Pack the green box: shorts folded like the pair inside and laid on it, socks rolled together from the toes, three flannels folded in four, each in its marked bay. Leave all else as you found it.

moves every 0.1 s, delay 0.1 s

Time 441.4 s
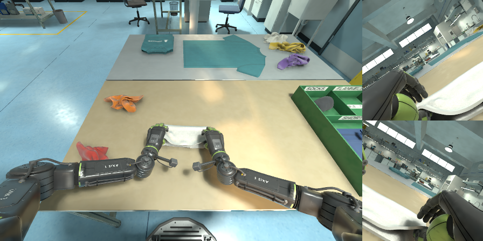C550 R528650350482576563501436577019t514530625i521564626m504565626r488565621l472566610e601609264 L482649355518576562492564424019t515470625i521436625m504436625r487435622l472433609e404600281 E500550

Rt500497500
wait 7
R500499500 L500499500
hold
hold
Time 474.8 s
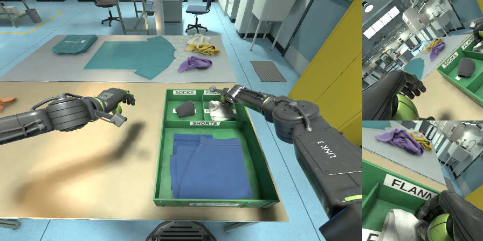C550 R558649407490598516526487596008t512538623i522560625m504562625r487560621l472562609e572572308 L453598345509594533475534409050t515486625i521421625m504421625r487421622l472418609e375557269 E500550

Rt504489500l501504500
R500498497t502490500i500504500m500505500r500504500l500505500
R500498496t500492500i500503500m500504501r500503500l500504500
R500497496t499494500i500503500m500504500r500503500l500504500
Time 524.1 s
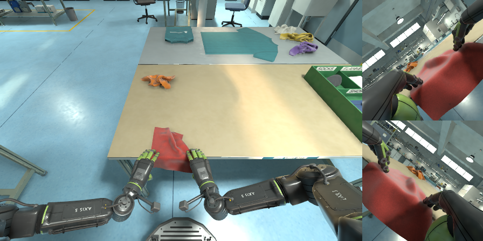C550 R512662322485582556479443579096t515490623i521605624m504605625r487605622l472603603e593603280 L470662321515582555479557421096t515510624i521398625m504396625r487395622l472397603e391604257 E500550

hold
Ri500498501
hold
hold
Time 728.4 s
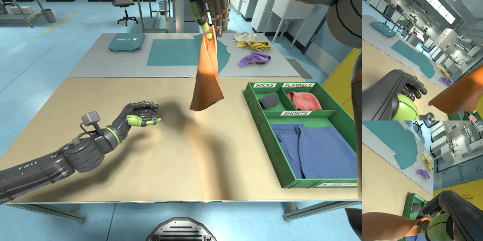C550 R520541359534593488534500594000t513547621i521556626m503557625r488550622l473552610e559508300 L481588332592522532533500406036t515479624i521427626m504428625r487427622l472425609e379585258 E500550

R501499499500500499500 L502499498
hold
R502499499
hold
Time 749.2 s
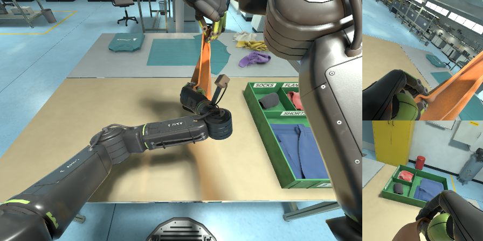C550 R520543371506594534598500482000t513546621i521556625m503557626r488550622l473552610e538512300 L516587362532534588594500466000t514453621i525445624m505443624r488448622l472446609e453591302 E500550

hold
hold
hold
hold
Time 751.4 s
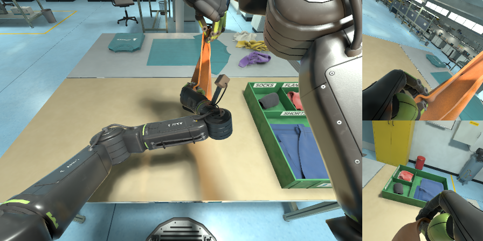C550 R520543371506594534598500482000t513546621i521556625m503557626r488550622l473552610e538512300 L516587362532534588594500466000t514453621i525445624m505443624r488448622l472446609e453591302 E500550

hold
hold
hold
hold
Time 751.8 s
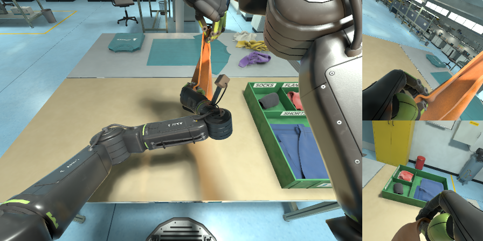C550 R520543371506594534598500482000t513546621i521556625m503557626r488550622l473552610e538512300 L516587362532534588594500466000t514453621i525445624m505443624r488448622l472446609e453591302 E500550

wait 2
R500500496499494500500 L498499497499503501500
R501500494498489500500e521497503 L496498495499507501500
R501499493498487499500e524499504 L494498495499508501500e482508498
R500500494499487499500 L494498495499508501500e483510495
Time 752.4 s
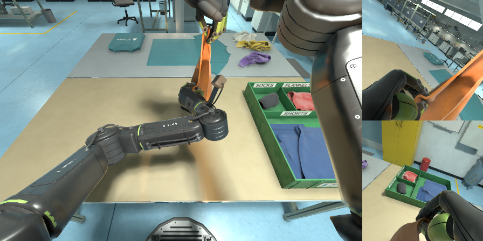C550 R520543370503595532600499493000t513546621i521556625m503557626r488550622l473552610e542510301 L515587361538535586591500460000t514453621i525445624m505443624r488448622l472446609e450591302 E500550

R500500494499487500500 L494498495499509501500
R500500494498487500500e516489494 L494497495499509501500
R500500494498487500500 L494498495498508501500
R500500493498487500500 L495498495498508501500
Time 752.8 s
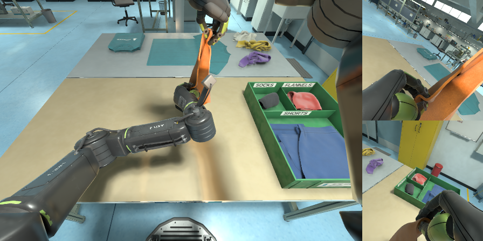C550 R520544368498595531599498512000t513547621i521556625m503557625r488550622l473552610e551508300 L513586359548538579586501448000t514453621i525445624m505443624r488448622l472446609e442593301 E500550

R500500494498487500500 L495498495499509501500
R501500495498487499500 L495498495499509501500
R500500495498487499500m501488495 L494498495499508501500
R500500494498487500500 L494498495499508501500
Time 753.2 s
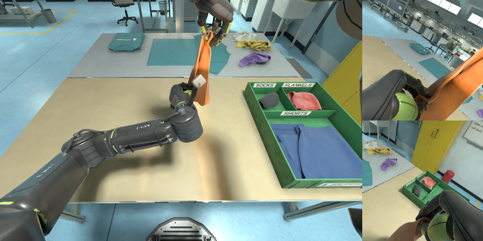C550 R520544366493596527595498532000t513547621i521556625m503557625r488550622l473552610e558505298 L511586357557540572578501438000t514453621i525445624m505443624r488448622l472446609e434593300 E500550

R500500494499487500500 L495498495499509501500
R500500494499487499500l500499500 L495497495498509501500
R500499494498487499500e512498496 L495497495498508501500e481494499
R500499494498487500500e513498496 L495498495499508501500e481493498
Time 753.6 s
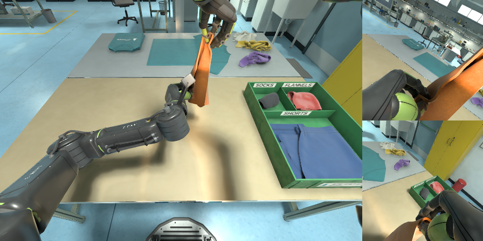C550 R519545364490597524588498547000t513547621i521556625m502557625r488550622l473552610e565505297 L510586356564542564571501429000t514453621i525445624m505443624r488448622l472446609e427593299 E500550

R500500494498487500500 L495498495499509501500
R500500495498487500500 L495498495499509501500
R500500495499487500500 L495498496499508501500
R500500495499487499500 L495498496499508501500
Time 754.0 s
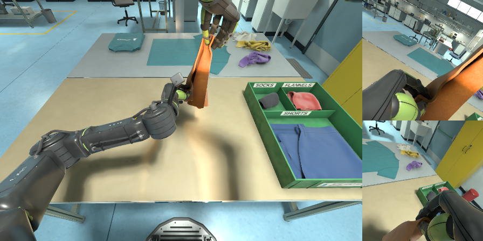C550 R519545362486597518577499564000t513547621i521556625m502557625r488550622l473551610e571504296 L508585354571544555561501421000t514453621i525445624m505443624r488448622l472446609e419590297 E500550

R500500494498487499500 L495497495499509501500i495517493
R500500494498487500500 L494497495498509502500
R502503494499490500500 L493498495498507504500m500511496
R505507493500493500500 L493499495499505506500t506473485l500501500
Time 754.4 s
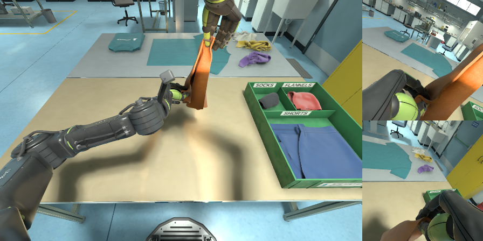C550 R519546360484598513562500579000t513547621i521555625m502557625r488550622l473551610e577506295 L505585351576548544550500413000t514454621i523445625m505443624r488448622l472446609e411588295 E500550

R506508493500494500500 L493500496498504507500i497518492r500501500
R506508493500494500500 L493500496498505507500
R506509493500494500500 L492499496498505507500t505472484m500511495
R505510493500494500500 L492500495498505507500i491513494r500501500l500501500e490487500
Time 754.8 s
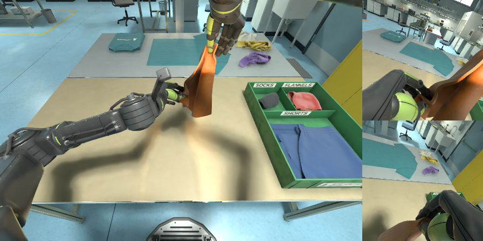C550 R521550358483598512554500584000t513547621i521555625m502557625r488550622l473551610e583508294 L502586350574556537543503410000t515454622i528448624m504443625r488449622l472447609e407584295 E500550

R504509493500494500500 L492500495498504507500e490487500
R504509493499494500500 L492500496498504507500i494515493e492488500
R504510493499494500500 L492500496499504507500i498518492
R504511493500494500500 L493500495499505507500
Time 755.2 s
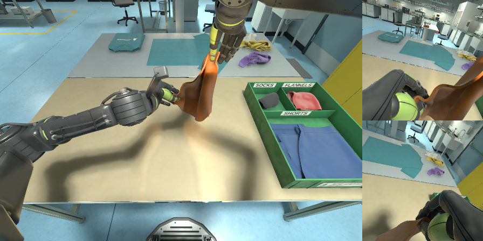C550 R523554355482598509547500588000t513547621i521555625m502557625r488550622l473551610e588510293 L498586348569565531537505407000t513453621i525447625m503443625r488450622l472448609e403578295 E500550

R503511493500494499500 L493500495498505508500i494515492m502512495
R503511493500494499500 L493500496498505508500i495516492
R502511492500494500500 L493500496498504507500
R502511492500494500500 L492500496498504507500t506472484i493515493
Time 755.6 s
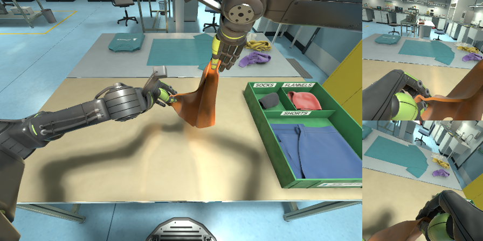C550 R524559353483598508539500592000t513547621i521555625m502557625r488550622l473551610e593513293 L495587346564572525531506405000t514453621i527448624m504443625r488450622l472448609e400574294 E500550

R502512492500494500500 L493500495498505507500i492513494
R502512492500494500500 L493500495498505507500
R501512493500494500500 L493500496498505507500
R501512493500494500500 L492500496499504507500i494515493
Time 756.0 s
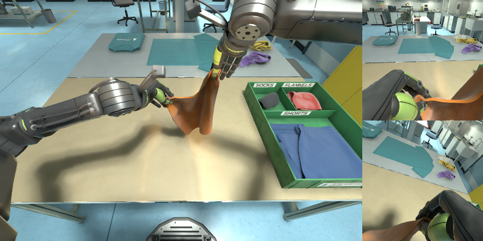C550 R525565350482598506530499595000t512547621i521555625m502557625r488550622l473551610e597516292 L492588345557580518523506403000t513452621i526448624m504443626r488450622l472448609e397571294 E500550

R501513492500494500500 L493500496499504507500i494515492
R501513492500494500500 L493500495498505507500i493514493
R500513492500494500500 L493500495498505507500
R499514492499494500500 L493500496498504507500
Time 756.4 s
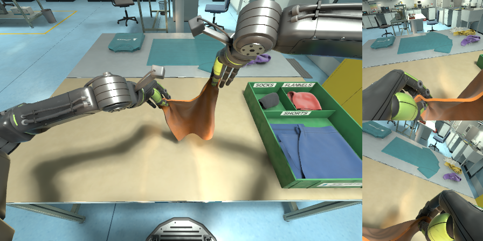C550 R525570347482598505523499597000t512548621i521555625m502557625r488550622l473551610e600520291 L489588343551585514517506402000t514452621i527449624m504443626r488450622l472448609e395568293 E500550

R500514493500494500500 L493500496498504508500i493514493e497489501
R499514492500494500500 L493500496498505508500
R499514492500494500500 L493500495498505507500i495516492m501513494
R498515492500494500500 L493501495498505507500
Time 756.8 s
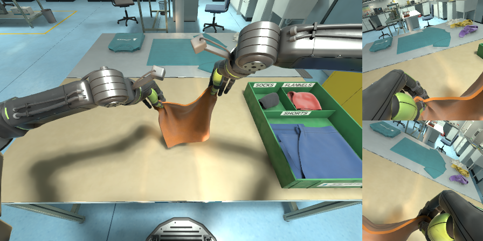C550 R525578344482598503513500599000t512548621i521555625m502557625r488550622l473551610e603524291 L485589341540591507508504400000t510452621i521447625m504443626r488450622l472448609e394564293 E500550

R498515492500494499500e501505501 L493500495499504507500
R497515491500494499500 L493500496499504507500
R497515491500494500500 L493500495498504507500
R496517491500494500500 L493501495498505507500
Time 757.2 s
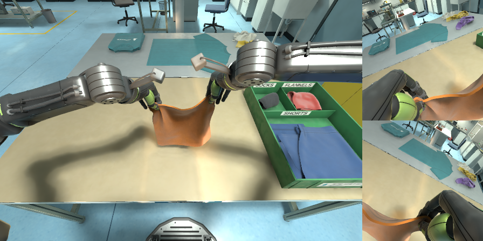C550 R524585341483598501504500600000t512548621i521555625m502557625r488550622l473551610e604526291 L481590340531595503501503400000t510452621i520447625m504443626r488450622l472448609e393561293 E500550

R496516492500494500500 L493500496498505507500
R496515492500494500500 L493500496498504507500
R498509495 L496500497499502505500
L499500498500501502500
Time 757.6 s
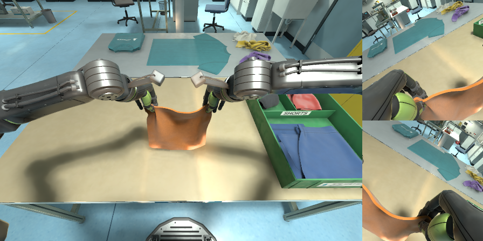C550 R522591338483599499496500600000t512548621i521555625m502557625r488550622l473551610e605531292 L478591338522597499496500400000t510452621i520447625m504443626r488450622l472448609e393559293 E500550

R500499498
hold
hold
hold
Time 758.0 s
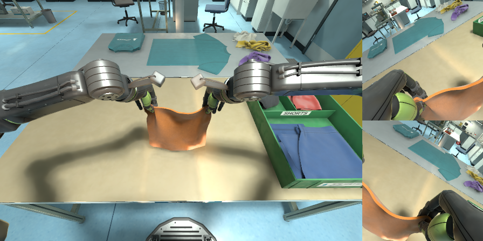C550 R522592338483598499495500600000t512548621i521555625m502557625r488550622l473551610e605531292 L478591338521598499495500400000t510452621i520447625m504443626r488450622l472448609e393559293 E500550

hold
hold
hold
hold
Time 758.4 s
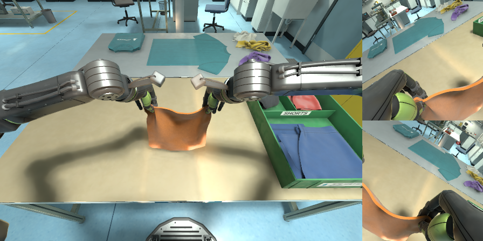C550 R522592338483598499495500600000t512548621i521555625m502557625r488550622l473551610e605531292 L478591338521598499495500400000t510452621i520447625m504443626r488450622l472448609e393559293 E500550

hold
hold
hold
hold
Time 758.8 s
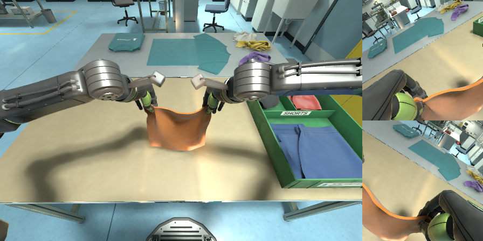C550 R522592338483598499495500600000t512548621i521555625m502557625r488550622l473551610e605531292 L478591338521598499495500400000t510452621i520447625m504443626r488450622l472448609e393559293 E500550

R500499499
hold
hold
hold
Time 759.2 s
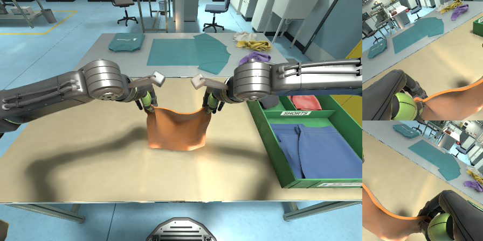C550 R522592338483598499495500600000t512548621i521555625m502557625r488550622l473551610e605531292 L478591338521598499495500400000t510452621i520447625m504443626r488450622l472448609e393559293 E500550

hold
hold
hold
hold
R501501500500499498500 L500502499501500503500
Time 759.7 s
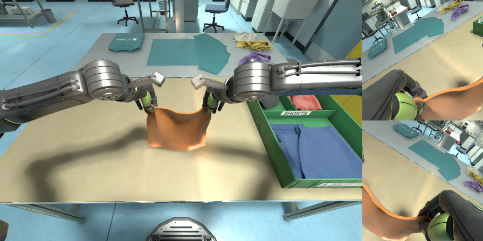C550 R522592338483598499495500600000t512548621i521555625m502557625r488550622l473551610e605531292 L478591338521598499495500400000t510452621i520447625m504443626r488450622l472448609e393559293 E500550

R502503501500499495500 L499506500501500506500
R502504501500500494500 L499509501500500507500
R501504501501500494500 L498509502500500507500
R501506504500500496500 L499509504499500505500
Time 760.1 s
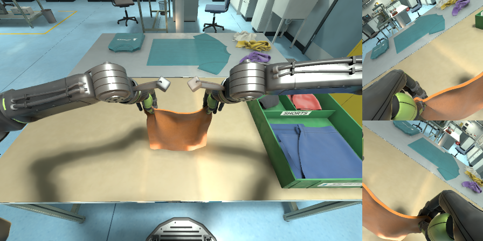C550 R523593338488599499495500600000t512548621i521555625m502557625r488550622l473551610e603530294 L477594339514599499495500400000t510452621i520447625m504443626r488450622l472448609e395559295 E500550

R500509507498500499500 L500509506
R500510508498500500500e496502504 L500510508498500500500
R500509509498500500500 L500510510498500500500
R500508512498500500500 L500509512498500500500
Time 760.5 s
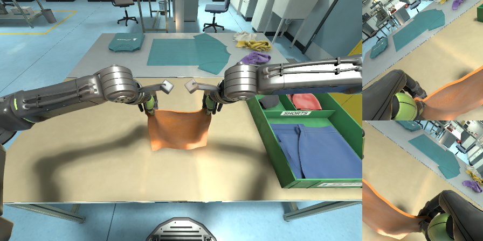C550 R523598342492600497495502600000t512548621i521555625m502557625r488550622l473551610e601531296 L477599342510599497495497400000t510452621i520447625m504443626r488450622l472448609e397561296 E500550

R500509513498500500500 L500509513498500500500
R501509514498500500500 L500509514498500500500
R500508515498500500500 L500509514498500500500
R500508515498500500500 L500508514498500500500
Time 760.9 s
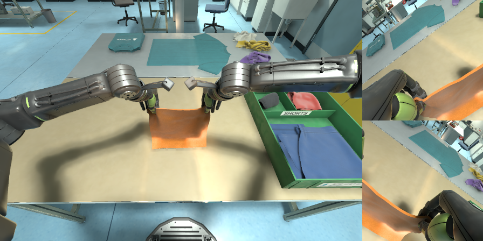C550 R523602348492599493495506600000t512548621i521555625m502557625r488550622l473551610e599533298 L477603348510599493495494400000t510452621i520447625m504443626r488450622l472448609e399562297 E500550

R500508514498500500500 L500508514498500501500e507500505
R500509514498500500500 L500509514498500501500e507500505
R500510514498500500500 L500509514498500500500e508502505
R500510514498500500500 L500510513498500500500
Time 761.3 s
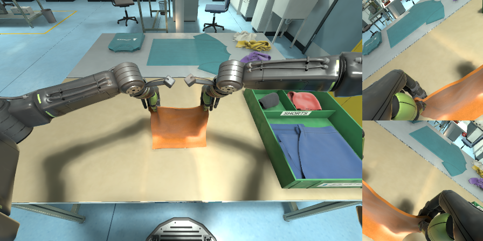C550 R523606354492599490495509599000t512548621i521555625m502557625r488550622l473551610e596536300 L477607354510599490494491401000t510452621i520447625m504443626r488450622l472448609e402563299 E500550

R500510514498500500500 L499510513498500500500
R500510514498500500500 L500510513498500500500
R500509514 L500510513
R500510514498500500500 L500509513498500500500
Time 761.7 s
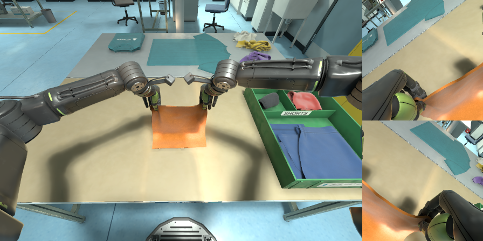C550 R523611361492599486495513599000t512548621i521555625m502557625r488550622l473551610e592539303 L477612361510599486494487401000t510452621i520447625m504443626r488450622l472448609e405565300 E500550

R500510514498500500500e489506506 L500509514
R500510514498500500500 L500509514498499500500
R500509514498500500500 L500510513498500501500
R501511514 L499511513499500501500
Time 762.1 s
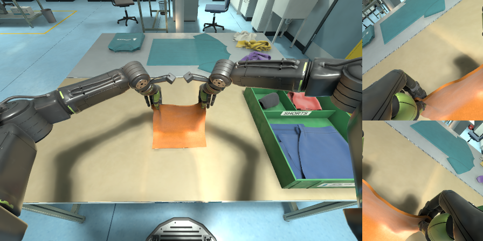C550 R523616367492598483495517598000t512548621i521555625m502557626r488550622l473551610e588542305 L477617367510598483495483402000t510451621i520447625m504443626r488450622l472448609e409567302 E500550

R500512514 L500512512499500500500
R500512514500500500500 L500512512
R500513513499500500500 L500512513
R500513514 L500512513500500500500
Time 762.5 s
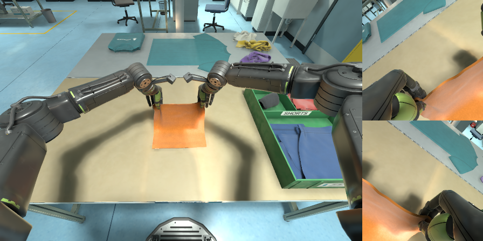C550 R523622374492598481495518598000t512548621i521555625m502557626r488550622l473551610e583547307 L477622373510598481495481402000t510451621i520447625m504443626r488450622l472448609e414569304 E500550

R500512514 L500512512499500501500
R500512513500500500500 L500512513
R500512513499500500500 L500512513
R500513514 L500512512500500500500
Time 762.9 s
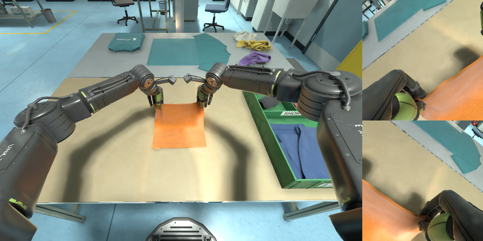C550 R523627379492598480495519598000t512548621i521555625m502557626r488550622l473551610e578553309 L477627378509598480495480402000t510451621i520447625m504443626r488450622l472448609e420571306 E500550

R500512514 L500511512499500500500
R500512513 L499511512
R500511512 L500510512
R500511512 L500510511
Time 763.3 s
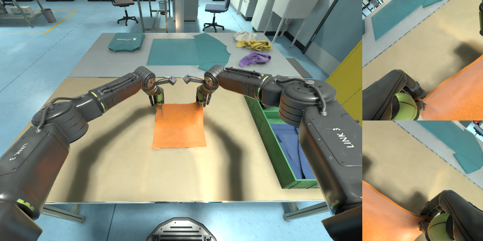C550 R523633387492597479495521598000t512548621i521555625m502557626r488550622l473551610e570559311 L477634385509597478494479402000t510451621i520447625m504443626r488450622l472448609e427573307 E500550

R500511512 L500510511
R500510512 L500511511
R500509511 L500510510
R500506505 L500505505
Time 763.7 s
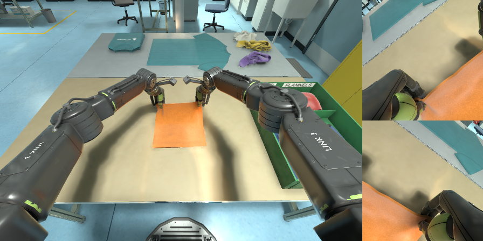C550 R523638392492597479495521598000t512548621i521555625m502557626r488550622l473551610e560565311 L477638390509597478494479402000t510451621i520447625m504443626r488450622l472448609e435574309 E500550

hold
L499498498
hold
L500498498
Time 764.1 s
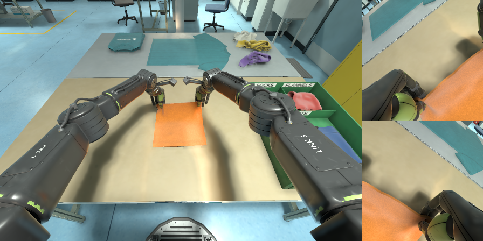C550 R523640394492597479495521598000t512548621i521555625m502557626r488550622l473551610e555568311 L477640392509597479495479402000t510451621i520447625m504443626r488450622l472448609e439574309 E500550

hold
hold
R500498496
R499497495 L500497497
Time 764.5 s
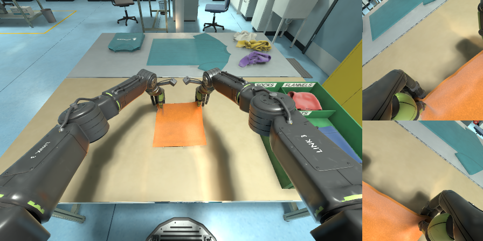C550 R523640394492597479495520598000t512548621i521555625m502557626r488550622l473551610e555568311 L477640392509597479495479402000t510451621i520447625m504443626r488450622l472448609e439574309 E500550

hold
hold
hold
hold
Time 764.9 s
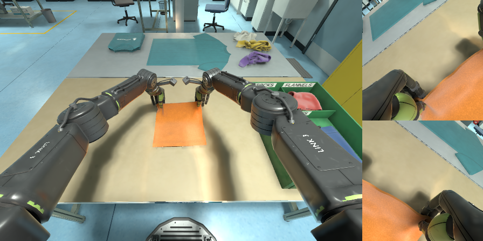C550 R523640394492598479495520598000t512548621i521555625m502557626r488550622l473551610e556567311 L477639392509597479495479402000t510451621i520447625m504443626r488450622l472448609e439574309 E500550

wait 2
R501494495504500499500 L499495494504500500500
R501492488508500499500e534482501 L500492488508500500500e467500495
R502491483509500500500 L499491485509500500500
R501492481509500501500 L500491484509500499500
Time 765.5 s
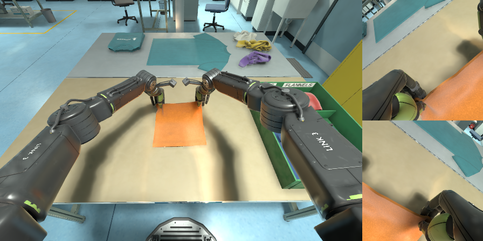C550 R523638392493599485495514599000t512548621i521555625m502557626r488550622l473551610e564563311 L477638390509598484495485401000t510452621i520447625m504443626r488450622l472448609e431574307 E500550

R501492483509500501500 L500492485509500499500
R501493484508500501500 L501493485509500499500
R501495483509500501500e517489496 L501495484510500499500
R501497481510500501500 L501497482510500500500
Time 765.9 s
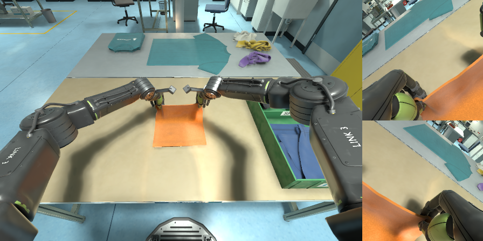C550 R523635386492600499495501600000t512548621i521555625m502557626r488550622l473551610e576556310 L477635385510599498495499400000t510452621i520447625m504443626r488450622l472448609e419575304 E500550

R501498480510500501500 L501497481511500500500
R501498481510500501500 L501497481511500499500
R501498481511500501500 L500498481510500499500e485507489
R500499481511500501500 L500499481510500500500
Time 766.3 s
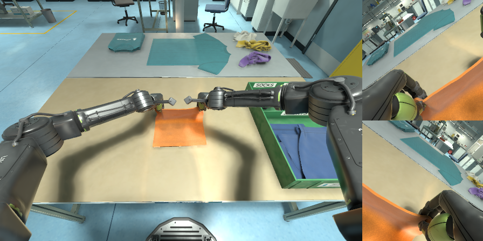C550 R523634379491599514495486599000t512548621i521555625m502557626r488550622l473551610e584555307 L477634378511598514495515401000t510452621i520447625m504443626r488450622l472448609e410578299 E500550

R500502481511500500500 L501502481511501500500
R501506480510500500500 L502505480510501499500
R501507480510500501500e509516493 L501506480510500499500
R501507481510500501500 L501506480510500500500
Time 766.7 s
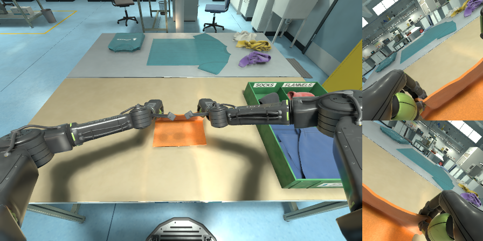C550 R523635373490596528495472596000t512548621i521555625m502557626r488550622l473551610e591562303 L477635372512595528495528404000t510452621i520447625m504443626r488450622l472448609e405583294 E500550

R500507481510500500500 L500507480510500500500
R500507481510500500500 L501507481510500500500
R500508482509499501500 L501508482509500499500
R501509484507499501500 L501508484507500499500e498511489
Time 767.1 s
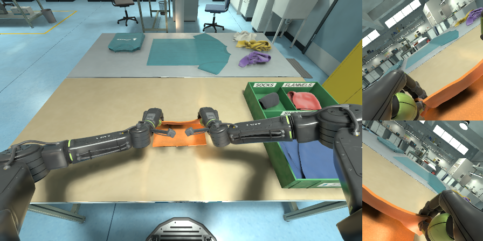C550 R524638366490590542496458591000t512548621i521555625m502557626r488550622l473551610e594569300 L477637364512590541495542409000t510452621i520447624m504443626r488450622l472448609e402591287 E500550

R501510485506500501500 L500509485507500500500e499509491
R501510485507500500500 L500510485507500500500
R500511484507500500500 L501511484506500500500
R500510485506500500500e497514496 L501509485506500500500
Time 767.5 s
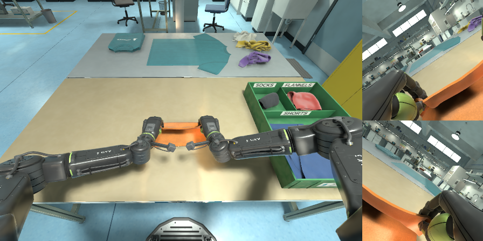C550 R524643359489584552496447585000t512548621i521555625m502557626r488550622l473551610e595576297 L478642357513584552496553415000t510452621i520448624m504443626r488450622l472448609e401596282 E500550

R500510485506500500500e496513496 L501509485507500500500
R501509486506500501500e497512496 L501509486506501500500
R500506491504500501500e498509497 L501505491504501500500
R500502497
